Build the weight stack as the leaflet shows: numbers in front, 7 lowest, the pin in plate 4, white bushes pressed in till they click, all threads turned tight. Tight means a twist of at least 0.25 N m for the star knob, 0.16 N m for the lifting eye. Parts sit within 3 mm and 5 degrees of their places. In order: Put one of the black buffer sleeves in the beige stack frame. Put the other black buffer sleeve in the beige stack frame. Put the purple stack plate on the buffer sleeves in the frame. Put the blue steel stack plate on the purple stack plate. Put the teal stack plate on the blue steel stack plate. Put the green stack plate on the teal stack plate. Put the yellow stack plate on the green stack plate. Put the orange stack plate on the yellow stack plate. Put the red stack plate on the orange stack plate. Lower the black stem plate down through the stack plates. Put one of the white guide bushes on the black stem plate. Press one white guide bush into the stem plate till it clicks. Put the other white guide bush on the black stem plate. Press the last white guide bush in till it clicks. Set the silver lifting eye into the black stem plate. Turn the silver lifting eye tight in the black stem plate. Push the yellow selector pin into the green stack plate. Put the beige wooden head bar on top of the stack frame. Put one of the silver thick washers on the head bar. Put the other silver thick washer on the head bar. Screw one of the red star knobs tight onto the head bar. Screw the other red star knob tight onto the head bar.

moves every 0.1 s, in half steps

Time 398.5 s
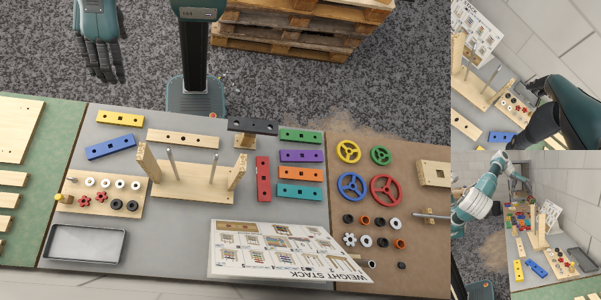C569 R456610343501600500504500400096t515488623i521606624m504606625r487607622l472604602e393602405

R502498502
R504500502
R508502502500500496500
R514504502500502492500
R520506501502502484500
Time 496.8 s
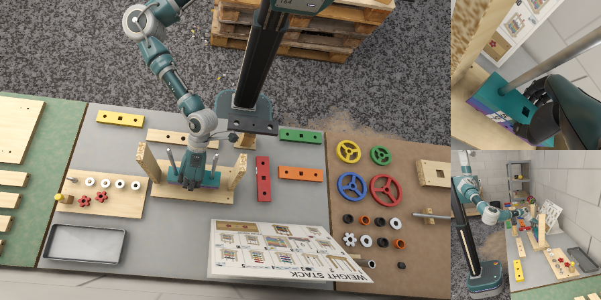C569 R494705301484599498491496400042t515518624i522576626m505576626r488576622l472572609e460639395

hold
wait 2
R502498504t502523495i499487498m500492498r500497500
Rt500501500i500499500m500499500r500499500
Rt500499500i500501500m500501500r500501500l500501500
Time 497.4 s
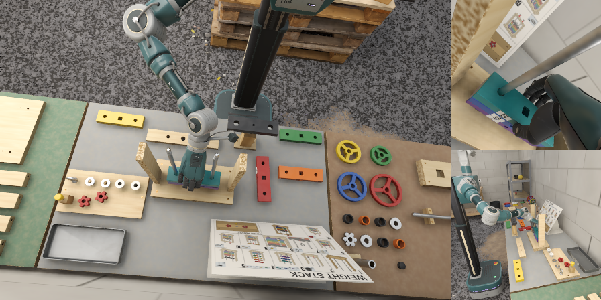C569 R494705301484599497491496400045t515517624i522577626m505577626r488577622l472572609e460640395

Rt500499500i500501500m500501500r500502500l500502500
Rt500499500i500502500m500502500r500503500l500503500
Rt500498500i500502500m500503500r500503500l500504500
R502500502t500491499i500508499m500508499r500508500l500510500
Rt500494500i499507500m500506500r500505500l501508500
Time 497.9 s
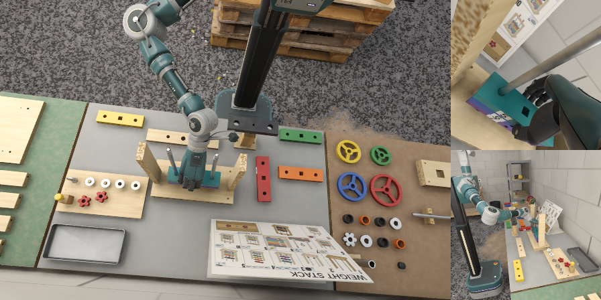C569 R494705301484599498491496400053t515513624i522581626m504582626r487582622l472578609e461640395

Rt500497500i499503500m500502500r500502500l501506500
Ri499498500m500498500l500504500
R502490504
R500472504t500501500l500501500
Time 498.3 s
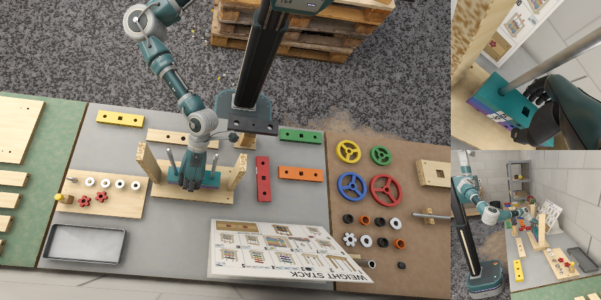C569 R494705301484599498491497400058t515510624i521583625m504583626r487584622l472586609e460639395

R504454514
R512446533
R522440556e473470527
R528434571e471466531
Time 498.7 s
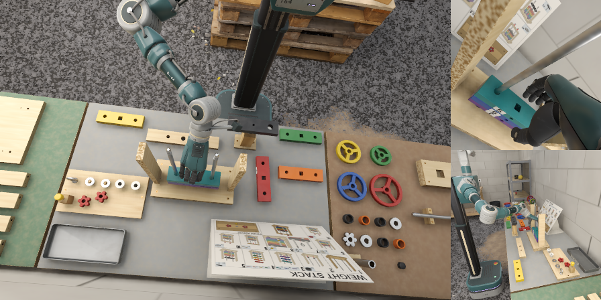C569 R496694308484599498491496400058t515510624i521583625m504583626r487584622l472585609e456635399

R529430579m500501500l500501500e472466535
R529432583e472466537
R537440582e479472528
R555452578
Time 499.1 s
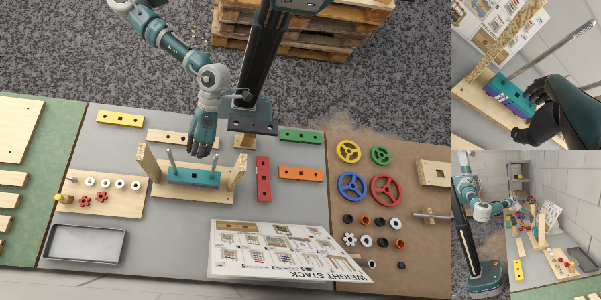C569 R502680324484599497491496400058t515510624i521583625m504584626r487584622l472586609e451628406

R577470564
R598488546
R608500532
R612506528502500500500e562554427
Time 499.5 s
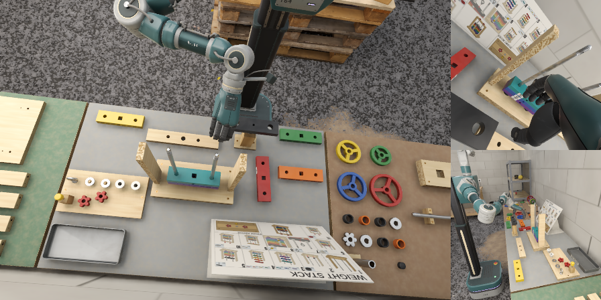C569 R518676334484599497491496400058t515510624i521583625m504584626r487584622l472586609e457635397

R612506528
R610504528502500502500
R610506530
R610506528e598544437
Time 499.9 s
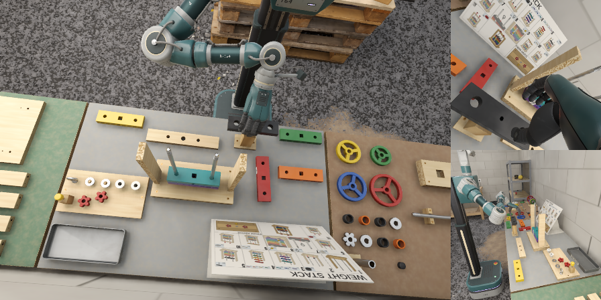C569 R541678339483599499491497400058t515510624i521583625m504584626r487584622l472586609e475647382

R610506528e603538444
R612508526502498500500e599504431
R610518526e593464415
R603528523502500502500e594454421
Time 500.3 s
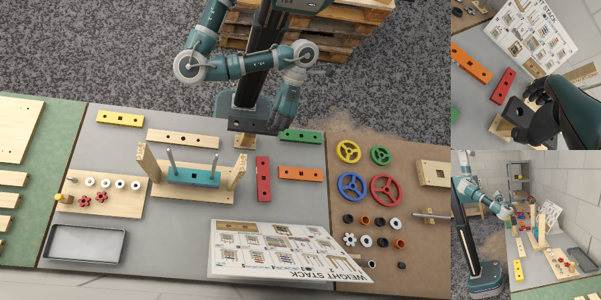C569 R567681345483599499492498400058t515510624i521583625m504584626r487584622l472586609e497648367

R599542521e595482453
R595552520e591514484
R588564516e583532503
R582574511e574536512
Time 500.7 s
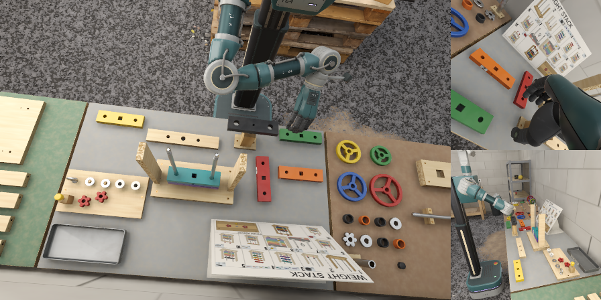C569 R587692349482598500491499400058t515510624i521583625m504584626r487584622l472586609e517649361

R575582508502500500500e568534517
R571584506e563536523
R561582505e553550540
R545578505e536558554
